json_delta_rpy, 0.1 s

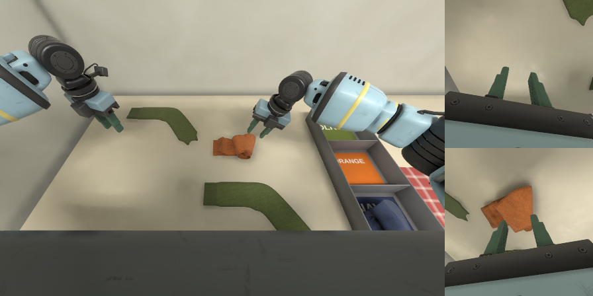R 567 -125 897, 6 34 -94, -19 -92 -34, 41. L 523 344 974, 1 -1 -100, -33 -94 1, 36. Base. Head 0 54. Camera 167 0 1346, 59 0 -81, 0 -100 0

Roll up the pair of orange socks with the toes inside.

{"right": {"position": {"x": 0.0, "y": 0.5, "z": -2.5}, "rotation": {"roll": 0.3, "pitch": 0.0, "yaw": -0.3}}}
